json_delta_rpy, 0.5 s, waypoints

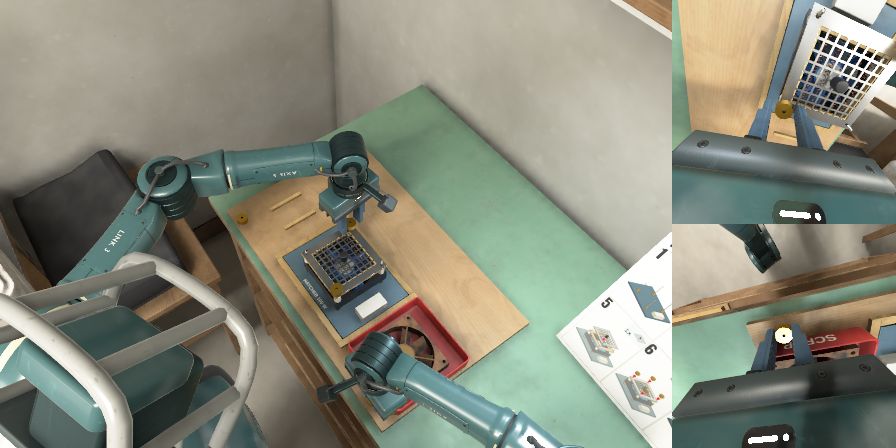R 303 -159 833, 0 0 -100, 42 91 0, 22. L 566 40 910, 0 0 -100, -94 33 0, 31. Base. Camera 39 -272 1854, 45 30 -84, 51 -86 -3

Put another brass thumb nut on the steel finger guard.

{"right": {"position": {"x": 1.9, "y": 1.2, "z": 63.9}, "rotation": {"roll": 0.1, "pitch": -0.1, "yaw": 0.0}, "grip": 0.16}, "left": {"position": {"x": -5.0, "y": 17.0, "z": 37.5}, "rotation": {"roll": 0.0, "pitch": 0.0, "yaw": 6.0}}, "base": {"forward": -0.2, "left": 0.0, "turn_left": 0.0}}
